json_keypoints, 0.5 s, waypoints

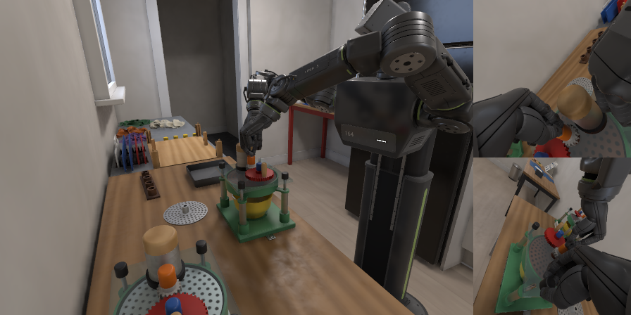R 418 -199 211, 1 -1 -100, 67 74 0, 11, tips 13 28 104, 21 52 105, 5 51 105, -9 36 47, -18 35 43. L 500 -120 224, 0 -1 -100, -93 38 -1, 0, tips 12 -34 105, 20 -40 105, 5 -40 104, -9 -36 47, -18 -35 43. Base. Camera 917 503 480, -48 -81 -34, -85 52 -5
{"right": {"points": [417.8, -198.5, 331.4, 408.2, -210.6, 211.4, 428.7, -187.9, 211.4], "thumb": [13.1, 28.2, 104.1], "index": [20.6, 51.6, 105.3], "middle": [4.6, 51.1, 105.4], "ring": [-8.9, 35.9, 46.9], "little": [-18.4, 35.1, 42.8]}, "left": {"points": [500.0, -119.6, 344.3, 491.1, -116.6, 224.2, 509.7, -124.1, 224.3], "thumb": [12.5, -34.0, 104.6], "index": [20.3, -40.1, 104.9], "middle": [4.9, -39.7, 104.0], "ring": [-8.8, -35.5, 47.1], "little": [-18.4, -35.4, 42.8]}, "base": [0.0, 0.0, 0.000]}

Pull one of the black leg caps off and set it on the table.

{"right": {"points": [405.6, -276.2, 241.5, 399.1, -284.5, 121.6, 412.5, -269.6, 121.5], "thumb": [12.1, 40.7, 100.2], "index": [18.6, 43.3, 102.8], "middle": [4.7, 43.7, 101.9], "ring": [-9.1, 36.0, 46.6], "little": [-18.0, 35.1, 42.9]}, "left": {"points": [502.0, -120.2, 332.1, 492.8, -116.4, 212.1, 511.3, -123.9, 212.2], "thumb": [13.8, -44.7, 101.0], "index": [18.8, -36.2, 103.3], "middle": [4.5, -37.1, 103.1], "ring": [-8.9, -35.7, 46.8], "little": [-18.0, -35.0, 42.8]}, "base": [-0.1, 0.0, 0.000]}
